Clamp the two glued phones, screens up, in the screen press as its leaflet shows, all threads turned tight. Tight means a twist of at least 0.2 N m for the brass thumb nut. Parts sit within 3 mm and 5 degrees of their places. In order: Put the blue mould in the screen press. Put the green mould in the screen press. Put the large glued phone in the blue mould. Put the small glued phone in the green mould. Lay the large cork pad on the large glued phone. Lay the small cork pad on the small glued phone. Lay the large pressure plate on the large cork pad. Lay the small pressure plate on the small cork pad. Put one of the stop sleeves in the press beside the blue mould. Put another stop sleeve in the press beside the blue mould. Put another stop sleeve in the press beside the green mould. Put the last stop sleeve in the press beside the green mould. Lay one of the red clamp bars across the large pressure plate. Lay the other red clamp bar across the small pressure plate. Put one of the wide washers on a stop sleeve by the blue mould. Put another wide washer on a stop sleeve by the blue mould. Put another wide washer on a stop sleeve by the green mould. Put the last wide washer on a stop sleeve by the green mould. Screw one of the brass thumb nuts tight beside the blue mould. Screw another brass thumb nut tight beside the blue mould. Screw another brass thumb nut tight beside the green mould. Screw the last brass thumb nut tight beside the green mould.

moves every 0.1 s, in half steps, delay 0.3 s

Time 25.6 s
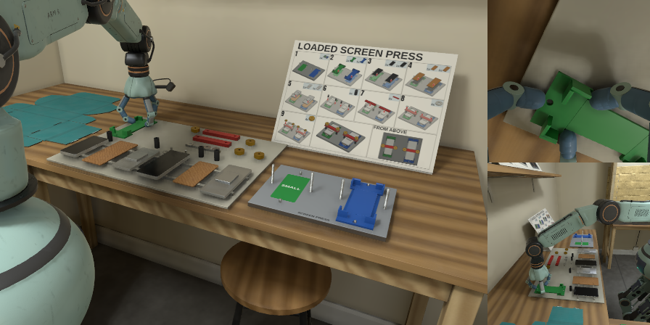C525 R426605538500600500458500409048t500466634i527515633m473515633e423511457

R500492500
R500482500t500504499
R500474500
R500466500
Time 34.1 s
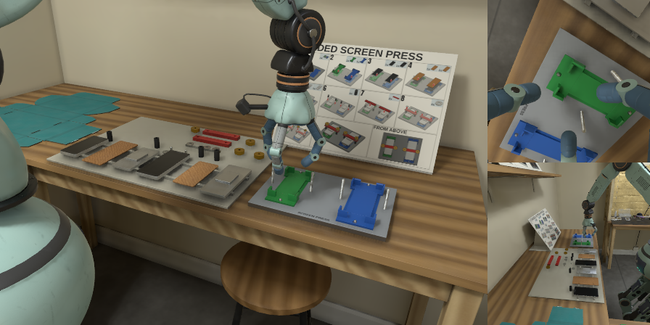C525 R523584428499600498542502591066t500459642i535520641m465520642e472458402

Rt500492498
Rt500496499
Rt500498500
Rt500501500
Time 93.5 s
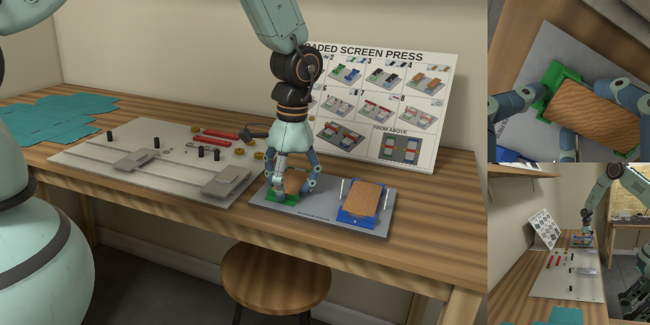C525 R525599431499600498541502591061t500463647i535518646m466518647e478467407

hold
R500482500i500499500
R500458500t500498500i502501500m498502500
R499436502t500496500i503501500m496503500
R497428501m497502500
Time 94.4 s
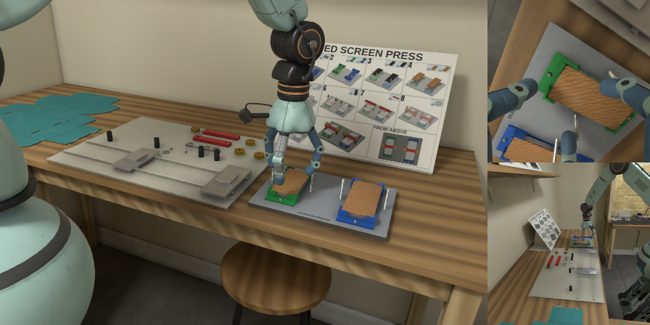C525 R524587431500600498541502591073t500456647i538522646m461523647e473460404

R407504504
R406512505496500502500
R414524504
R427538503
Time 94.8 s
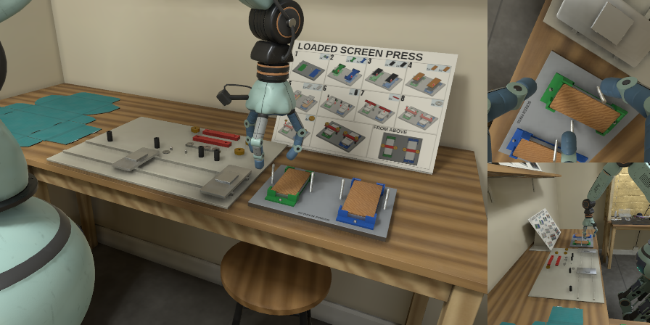C525 R512581431499600498542502591074t500455647i539522646m461523647e464452403

R447544502
R467542502
R486528500499500502500
R496512499
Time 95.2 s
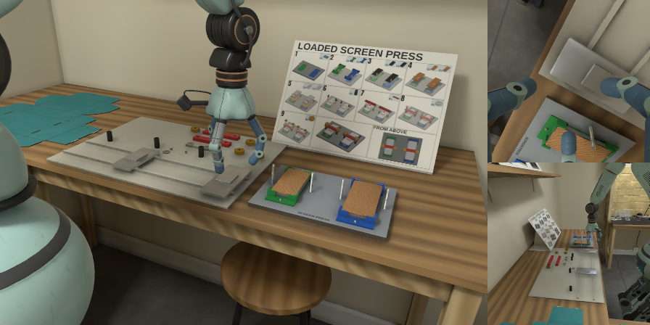C525 R494586432499600496542504591074t500455647i539522646m461523647e458450406

hold
hold
R499520502500502500500
R498538503
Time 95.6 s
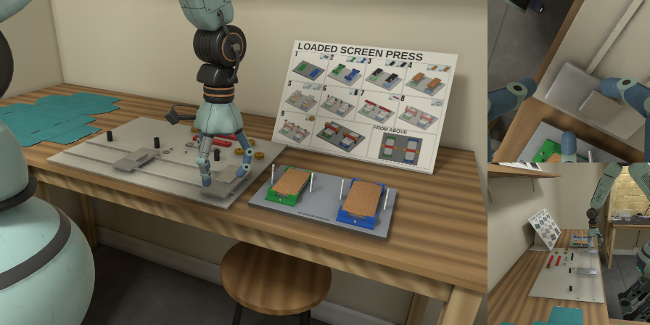C525 R489592432498600495542505591074t500455647i539522646m461523647e459453409

R501542503
R502536501
R500520500
hold
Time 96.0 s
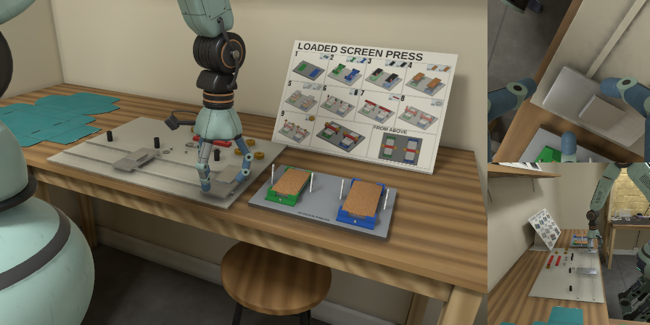C525 R489596433498600495542505590074t500455647i539522646m461523647e461455411

hold
R500500500t500506500i495497500m505497500
Rt500512500i490494500m510494500
Rt500512500i490494500m510494500
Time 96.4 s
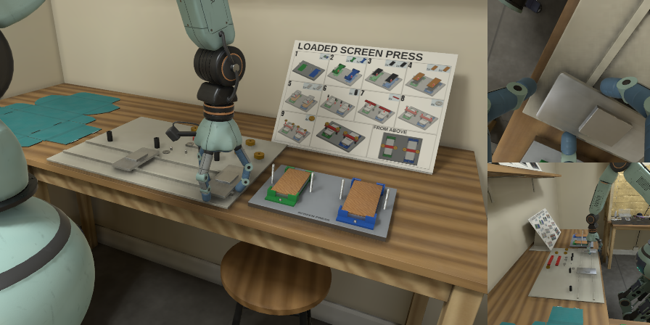C525 R489600433498600495542505590074t500455647i539522646m461523647e463459414

Rt500512500i501501500m499501500
Rt500501499i494499499m506498499
Rt500505497i486494496m514494496
Rt500509495i477488492m523487492
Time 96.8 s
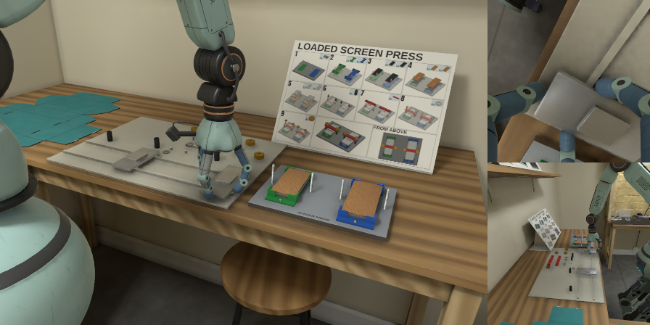C525 R489600433498600495542505590061t500466647i536518647m464519647e463458414

Rt500511496
R500498500m522490493
R500484500i479491494m522492494
R500470500
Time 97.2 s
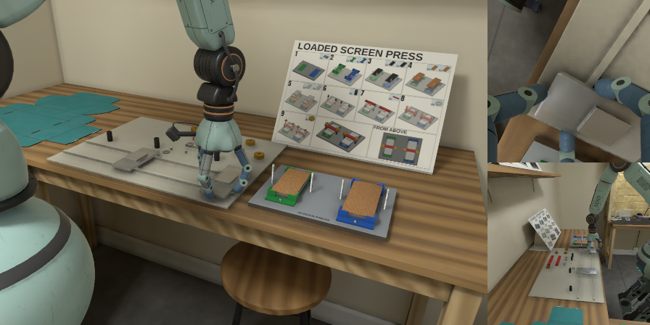C525 R489601433498600495542505590059t500467645i535517646m464518646e463459414

R500458500
R498454499
R500470500
R500490500i478492493
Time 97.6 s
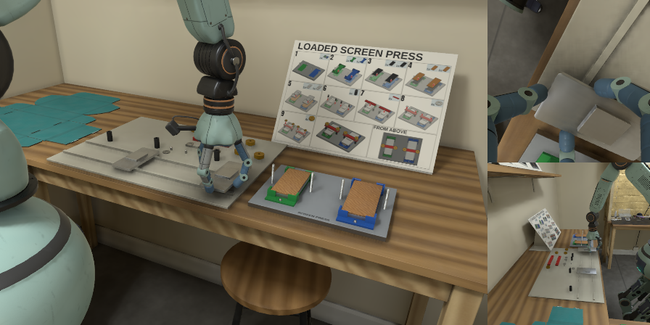C525 R489596433498600495542505590058t500468645i535517646m465518646e462456412

hold
hold
R514470497
R530444492
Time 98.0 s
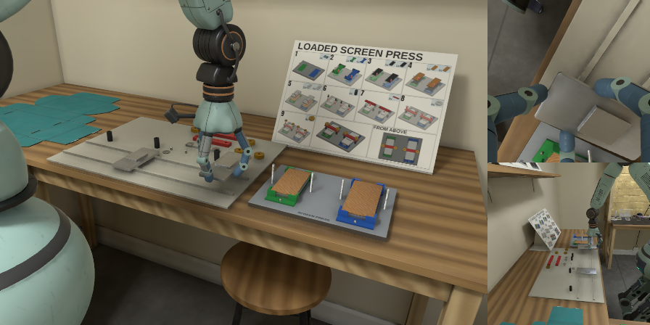C525 R489591433498600495542505590058t500468645i535517646m465518646e459452409

R552448485503500499500
R570466480
R589484477i477492493m523492493
R602496473
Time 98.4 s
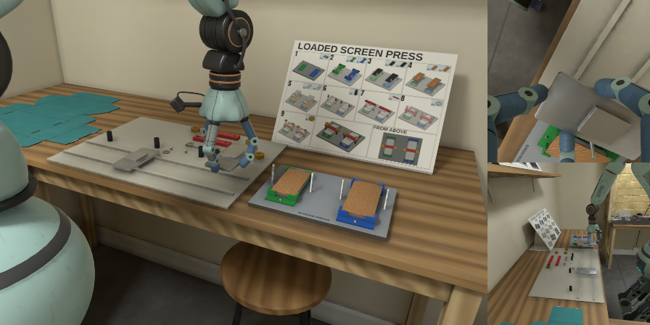C525 R493584432498600495542505591058t500468645i535517646m465518646e457449406

R605500471
R608500470501502498500
R606500474
R606500474
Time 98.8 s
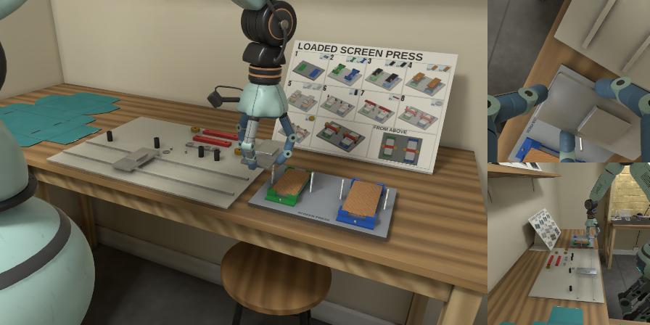C525 R513581426497600496542505591058t500468645i535518646m465518646e464451402

R604500473
R605500471
R597502472
R584508478502500497500
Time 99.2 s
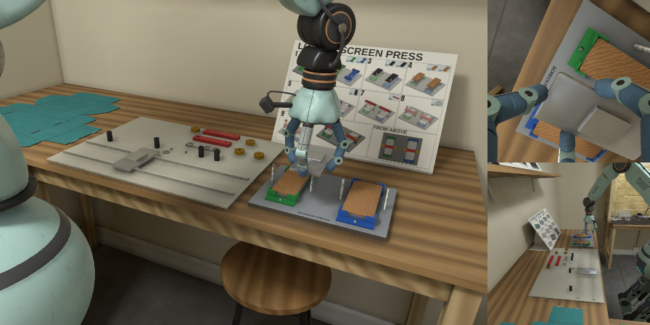C525 R536581420497600497543504590058t500468645i535518646m465518646e476459399

R558532487
R530554492
R512560496i477493493m524493493
R503550499
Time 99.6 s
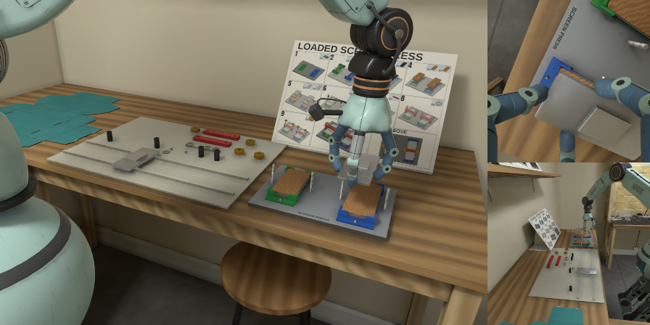C525 R556583414498600497543503590058t500468645i535518646m465518646e488470395

R499530502
hold
hold
hold
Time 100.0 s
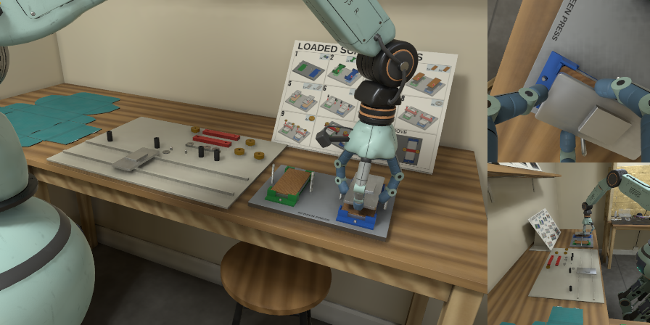C525 R559594413498600497543503590058t500468645i535518646m465519646e493479396

R500504500501500498500
R502508501502500497500
R500514500t500509497i476494493
R500516500
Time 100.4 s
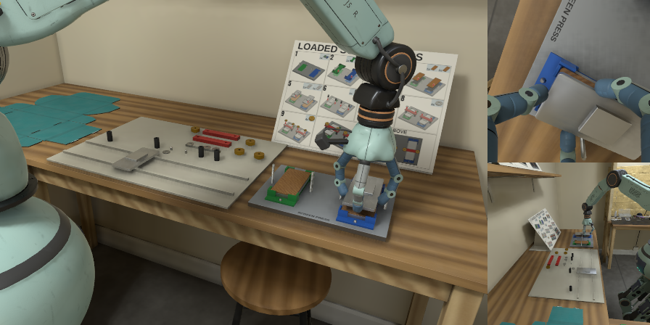C525 R558595414499600497543503590058t500468645i535518646m465519646e493479396

R500510500
hold
R500502500
hold
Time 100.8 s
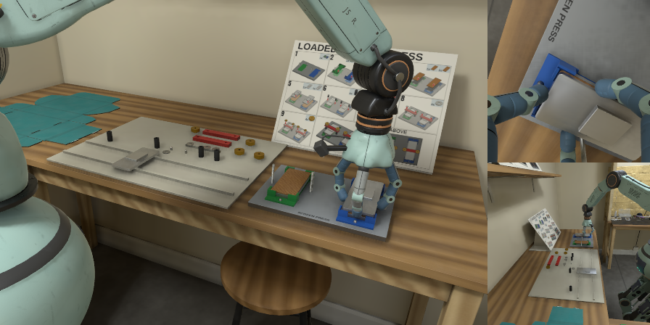C525 R559598414500600498543502590058t500469645i535518646m465519646e494480396

Rt500506498i483494495m517494495
Rt500502500i494498499m506498499
Rt500499500i501501500m499501500
Rt500497500i502502500m497502500
Rt500495500i504502500m496502500
Rt500488501i505504500m495504500
Rt500490501i504504500m497503500
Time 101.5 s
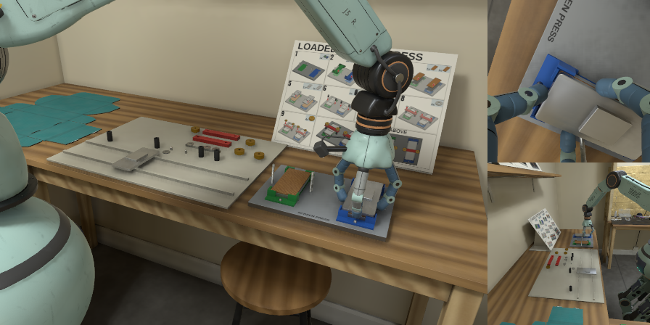C525 R559598414500600498543502590060t500468645i536519646m464520646e494481396

Ri500502500m500501500
R500496500
R500472500
R499444502t500503500i496498500m504498500
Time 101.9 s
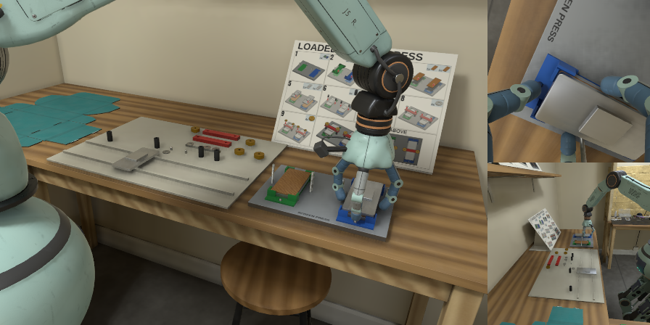C525 R559598414500600498543501590074t500458646i541522646m460523646e494481396

R493426503t500508499i490494499m510494499
R485426504499500502500t500502500i497498500m503498500
R461450514t500511498i486492497m514492497
R434474525t500497501i502502501m498502501
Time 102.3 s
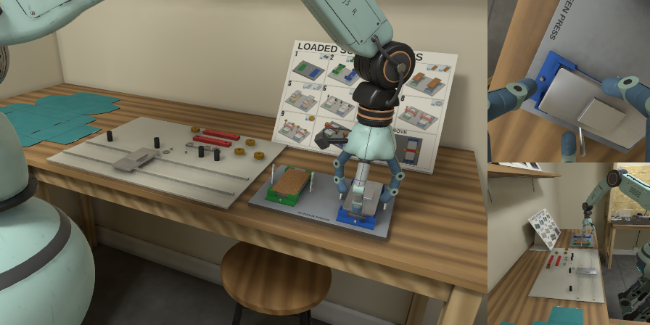C525 R559592414500600498543501590074t500456646i539522646m461523646e492477395

R412490532t500497501i503502501m497502501
R400496535
R397500536
R394500536
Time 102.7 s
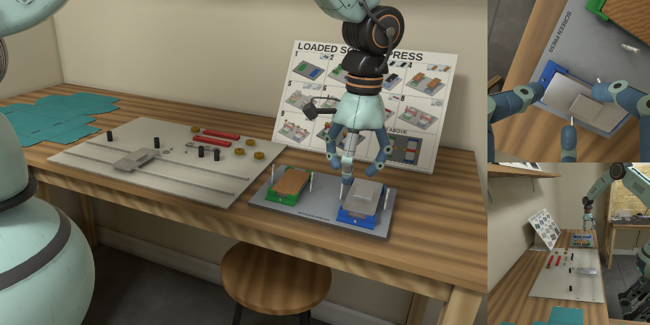C525 R550581417500600498543502590053t500465645i529517645m471517645e484467396

R394500536499498502500
R396500537
R397500536
R397500536501500503500
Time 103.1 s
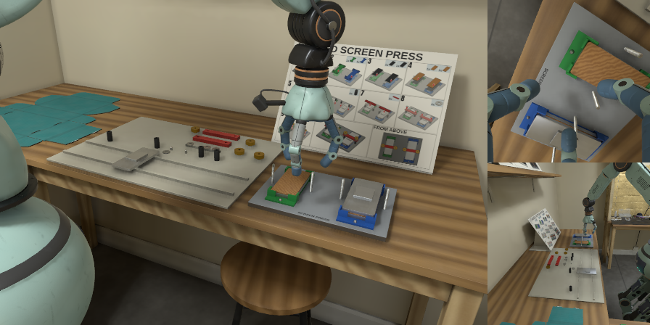C525 R528581425500600498543502590067t500459647i536521647m465521647e472457400

R397500536
R396500537
R393500538499500502500
R396500535
